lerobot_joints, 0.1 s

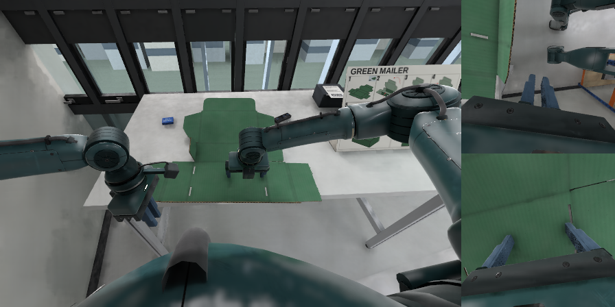R joints 85 32 -111 104 61 -67 91, 475 -128 17, 29 -5 -95, -16 -99 0, 100. L joints 89 45 -103 122 92 -76 -26, 332 136 87, -16 -9 -98, -97 20 14, 13. Torso joints 365. Base. Head -10 46. Camera 107 -14 514, 68 -12 -72, -17 -99 0
{"right_j1.pos": 84.9, "right_j2.pos": 32.5, "right_j3.pos": -110.8, "right_j4.pos": 103.8, "right_j5.pos": 61.0, "right_j6.pos": -67.5, "right_j7.pos": 90.5, "right_grip.pos": 91, "left_j1.pos": 89.0, "left_j2.pos": 45.3, "left_j3.pos": -103.0, "left_j4.pos": 121.8, "left_j5.pos": 92.3, "left_j6.pos": -76.1, "left_j7.pos": -25.9, "left_grip.pos": 12, "t1.pos": 365.5, "forward.pos": 0.0, "left.pos": 0.0, "turn_left.pos": 0.0, "pan.pos": -9.8, "tilt.pos": 46.3}

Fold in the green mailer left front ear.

{"right_j1.pos": 84.1, "right_j2.pos": 32.2, "right_j3.pos": -111.2, "right_j4.pos": 103.1, "right_j5.pos": 60.9, "right_j6.pos": -66.6, "right_j7.pos": 89.8, "right_grip.pos": 91, "left_j1.pos": 86.4, "left_j2.pos": 44.0, "left_j3.pos": -104.7, "left_j4.pos": 119.4, "left_j5.pos": 85.9, "left_j6.pos": -73.2, "left_j7.pos": -25.4, "left_grip.pos": 12, "t1.pos": 365.1, "forward.pos": 0.1, "left.pos": 0.0, "turn_left.pos": 0.0, "pan.pos": -9.8, "tilt.pos": 46.2}
